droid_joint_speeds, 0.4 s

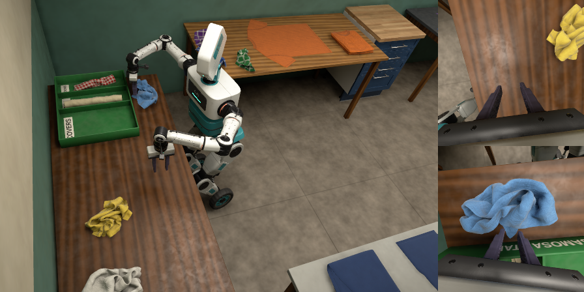R joints 79 90 -76 115 92 -93 52, 348 -442 47, -1 0 -100, 45 89 0, 36. L joints 110 45 -99 81 103 -98 -69, 522 292 153, 0 0 -100, 97 -26 0, 50. Torso joints 265. Base. Camera 1013 1286 1606, -44 -51 -74, -84 54 12

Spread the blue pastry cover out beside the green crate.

[-0.03, 0.01, -0.02, 0.03, -0.02, 0.05, -0.12, 0.81, 0.00, 0.00, 0.00, 0.00, 0.00, 0.00, 0.00, 0.61, 0.000, 0.000, 0.000, 0.000]
